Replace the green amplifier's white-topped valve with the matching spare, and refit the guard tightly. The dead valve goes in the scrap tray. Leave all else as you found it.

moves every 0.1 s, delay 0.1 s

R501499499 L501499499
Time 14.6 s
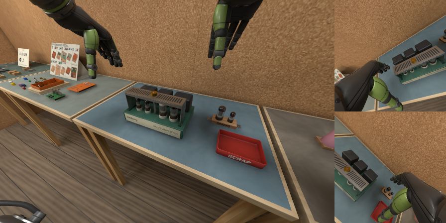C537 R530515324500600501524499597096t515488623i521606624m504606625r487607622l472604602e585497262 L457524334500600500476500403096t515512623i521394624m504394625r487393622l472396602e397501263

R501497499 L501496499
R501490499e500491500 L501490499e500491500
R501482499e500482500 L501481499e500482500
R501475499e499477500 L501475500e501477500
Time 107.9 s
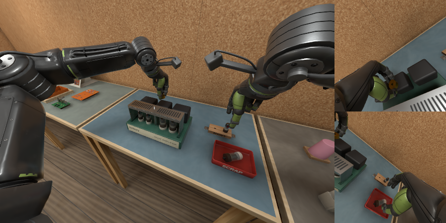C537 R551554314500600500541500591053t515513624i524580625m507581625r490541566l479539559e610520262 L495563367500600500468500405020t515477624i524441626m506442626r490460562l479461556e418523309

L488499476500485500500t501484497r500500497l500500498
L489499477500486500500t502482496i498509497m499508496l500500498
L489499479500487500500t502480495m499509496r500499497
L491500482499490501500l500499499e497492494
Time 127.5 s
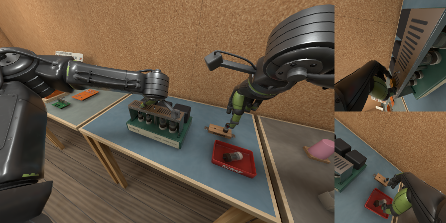C537 R551554314500600500541500591053t515513624i524580625m507581625r490541566l479539559e610520262 L475569355436571528460500409012t515472624i515434625m506457574r490460565l479461559e422521310

Lt501486496m500500497r500500497
Lm500500497l501499498
Li501513496m500500497r500500497l500500498
Lm500500497l500500498
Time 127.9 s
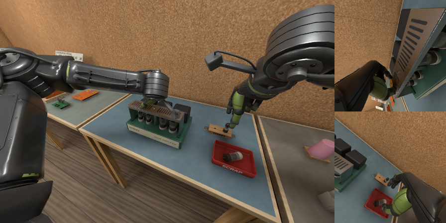C537 R551554314500600500541500591053t515513624i524580625m507581625r490541566l479539559e610520262 L475569355436571528460500409011t515471624i516435625m506456570r490460562l479461556e422521310

L499495499499500497500m500500497r500499497l500500498
L499491499497500493500
L498489500495500488500m500500497r500499498l500499498
L496490500493500484500
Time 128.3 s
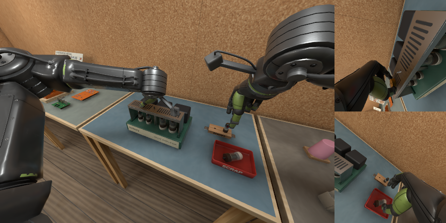C537 R551554314500600500541500591053t515513624i524580625m507581625r490541566l479539559e610520262 L475568355439575527459500409011t515471624i515435625m506456566r490460559l479460553e420522309

L496491501492500483500
L496493501492500483500m500499498r500499499l500499499
L497495501493500483500
L497497500493500483500e480510492
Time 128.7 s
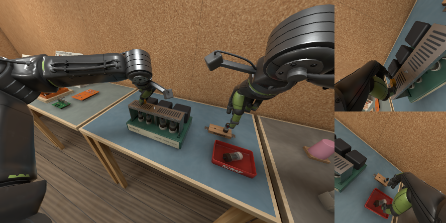C537 R551554314500600500541500591053t515513624i524580625m507581625r490541566l479539559e610520262 L475565355456588519459500409011t515471624i515435625m506456564r490459557l478459552e411526306

L496498500492500483500r499499499
L496498500492500483500
L496499501492500483500
L497499501493500483500
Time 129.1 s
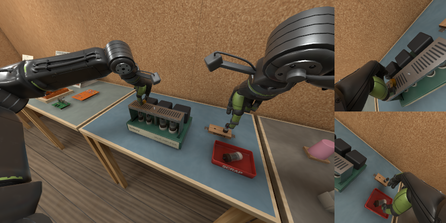C537 R551555314500600500541500591053t515513624i524580625m507581625r490541566l479539559e610520262 L474565356484598507459500409011t515471624i515435625m506455563r490458556l478458551e402531303

L497499501493500483500
L497499500493500483500
L497499500492500483500
L497500500492500483500
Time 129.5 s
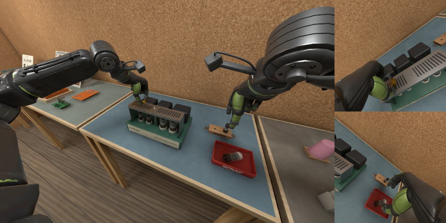C537 R551555314500600500541500591053t515513624i524580625m507581625r490541566l479539559e611520262 L474565356506600497459500409011t515471624i515435625m506455562r489458556l478458551e395538299

L497500501493500483500
L497500500493500483500
L497501500492500483500e490510491
L497501500492500483500
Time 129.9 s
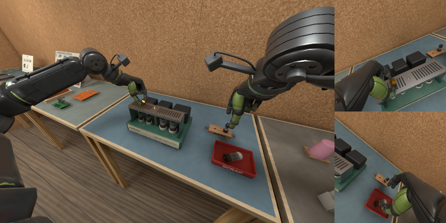C537 R551555314500600500541500591053t515513624i524580625m507581625r490541566l479539559e611520262 L474565356531594486459500409011t515471624i515435625m506455562r489458556l478458551e390544295

L497502500492499483500
L498503500493500484500
L499503500494500485500
L499502500495500488500
